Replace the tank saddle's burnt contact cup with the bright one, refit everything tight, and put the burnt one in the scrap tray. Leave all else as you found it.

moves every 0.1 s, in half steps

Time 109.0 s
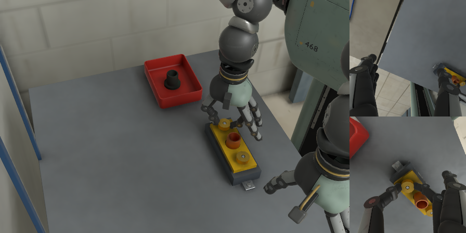C548 R534681406500600500597500475021t500479644i523579645m500518646r477584643e495583463 L560650326500600500430500572126t500576645i523426647m500426647r477426647e634569339

R501500502498540501500e500502500
hold
hold
Rm500457473
Rt500523490m500466482r500504498
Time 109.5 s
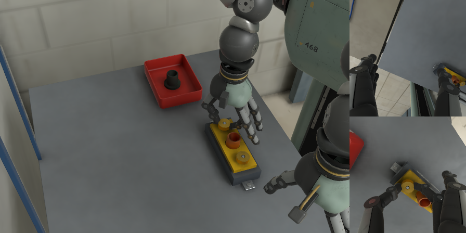C548 R534681406500600500592500460021t500479644i523579645m500518646r477584643e495583464 L559650326500600500430500572126t500576645i523426647m500426647r477426647e634569339

R501500502500500500500t500508498m500487496r500501499
R501500502500498500500t500499500m500500501r500499500
R501500502500496500500m500501500r500499501
R501500502500496500500t500499500
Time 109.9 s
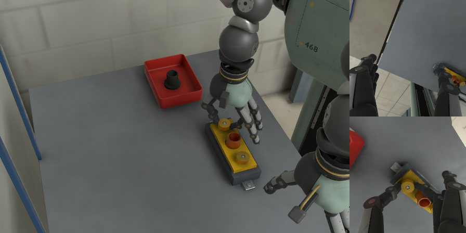C548 R534681406500600500592500462025t500478644i523579645m500520647r477584643e495583464 L559650326500600500430500572126t500576645i523426647m500426647r477426647e634569339

Rm500500499
R501496502t500497500i500504498m500503500r500502499
R501486502t500494500i500510494m500506500r500508495
R501474502t500492500i500514492m500507500r500509494
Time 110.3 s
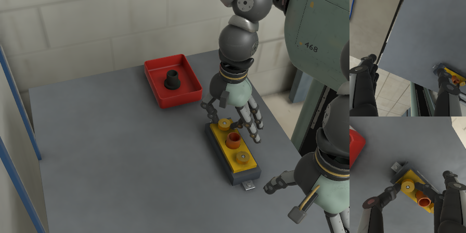C548 R534680406500600500593500463030t500475644i523582643m500523646r477587641e495583464 L559650326500600500430500572126t500576645i523426647m500426647r477426647e634569339

R504462502t500496500i500513491m500504500r500512491
R503452501i500513491
R501444502i500509493r500505496
R501440502i500508494r500504497e519468521
